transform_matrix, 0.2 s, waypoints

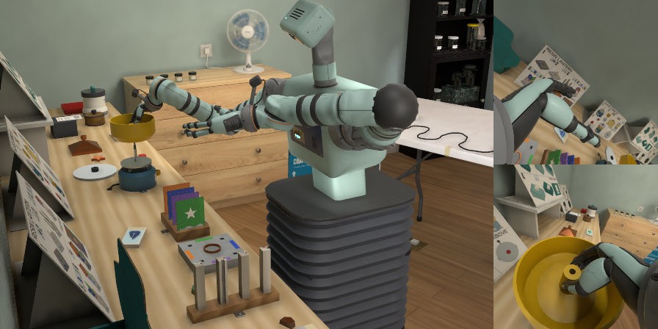R 460 -592 222, 52 -8 -85, -16 -99 -1, 26, tips 13 19 104, 19 57 105, 4 58 105. L 432 82 413, 28 -96 -5, -90 -28 33, 81, tips 13 10 103, 18 -89 104, 3 -89 105. Base. Camera 873 1372 783, -37 -86 -34, -92 40 -2
right matrix: 0.840 -0.162 0.518 0.460 -0.144 -0.987 -0.076 -0.592 0.523 -0.010 -0.852 0.222; gripper: 0.026; thumb: 0.013 0.019 0.104; index: 0.019 0.057 0.105; middle: 0.004 0.058 0.105
left matrix: 0.331 -0.900 0.283 0.432 0.047 -0.283 -0.958 0.082 0.943 0.330 -0.052 0.413; gripper: 0.081; thumb: 0.013 0.010 0.103; index: 0.018 -0.089 0.104; middle: 0.003 -0.089 0.105
base: 0.000 0.000 0.000

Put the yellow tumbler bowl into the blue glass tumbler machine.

right matrix: 0.839 -0.162 0.519 0.459 -0.143 -0.987 -0.076 -0.592 0.524 -0.011 -0.852 0.205; gripper: 0.012; thumb: 0.016 0.043 0.097; index: 0.017 0.042 0.100; middle: 0.004 0.049 0.102
left matrix: 0.330 -0.901 0.283 0.432 0.047 -0.283 -0.958 0.082 0.943 0.329 -0.051 0.413
